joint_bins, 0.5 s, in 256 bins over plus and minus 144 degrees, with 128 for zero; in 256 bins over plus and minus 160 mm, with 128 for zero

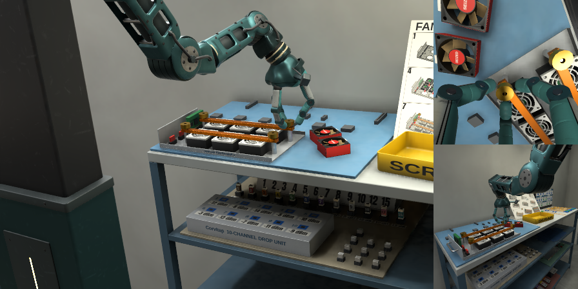R joints 8 25 74 -32 -76 -124, 546 -121 949, -1 1 -100, -46 89 1, 33, tips 0 -25 152, 21 12 152, -21 12 152. Torso joints 833. Base. Camera -742 -813 1444, 76 54 -35, 54 -83 -11

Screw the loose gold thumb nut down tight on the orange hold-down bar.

132 125 133 146 137 96 57 128 128 128 128 128 128 128 128 128 128 128 128 128
